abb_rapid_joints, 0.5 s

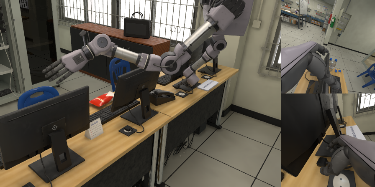R joints -28 22 65 127 52 14, 104 -569 72, 61 -45 -65, -60 -80 0, 61, tips 15 9 124, 24 85 125, 5 85 125, -11 40 66, -27 38 60. L joints 37 7 70 -22 -51 97, 749 389 509, 78 -22 -59, -28 -96 -1, 96, tips 15 12 123, 26 -105 124, 5 -106 125, -16 -106 122, -40 -102 103. Torso joints 706. Base. Camera 344 1378 894, 4 -90 -43, -100 -7 4
T_ROB_R: MoveAbsJ [-28.0,21.9,65.2,127.0,52.2,14.4], vmax, fine, tool0;
T_ROB_R: g_MoveTo 61.3;
T_ROB_R: Set_thumb [15.0,9.1,124.2];
T_ROB_R: Set_index [24.0,85.5,125.5];
T_ROB_R: Set_middle [5.0,85.3,125.1];
T_ROB_R: Set_ring [-11.3,40.0,66.4];
T_ROB_R: Set_little [-27.0,37.6,59.9];
T_ROB_L: MoveAbsJ [36.6,6.9,70.3,-22.4,-50.9,96.7], vmax, fine, tool0;
T_ROB_L: g_MoveTo 96.0;
T_ROB_L: Set_thumb [15.0,12.0,123.1];
T_ROB_L: Set_index [25.9,-105.4,124.4];
T_ROB_L: Set_middle [5.0,-106.2,125.3];
T_ROB_L: Set_ring [-16.1,-106.4,121.7];
T_ROB_L: Set_little [-39.7,-102.0,103.2];
Set_torso [706.2];
Set_base [0.0,0.0,0.0];

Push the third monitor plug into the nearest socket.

T_ROB_R: MoveAbsJ [-22.5,22.3,58.0,125.9,49.4,15.0], vmax, fine, tool0;
T_ROB_R: g_MoveTo 51.5;
T_ROB_R: Set_thumb [15.0,18.3,124.2];
T_ROB_R: Set_index [24.0,81.1,125.5];
T_ROB_R: Set_middle [5.0,81.0,125.1];
T_ROB_R: Set_ring [-11.3,40.0,65.4];
T_ROB_R: Set_little [-27.1,36.8,59.4];
T_ROB_L: MoveAbsJ [36.5,6.9,70.4,-22.4,-50.9,96.7], vmax, fine, tool0;
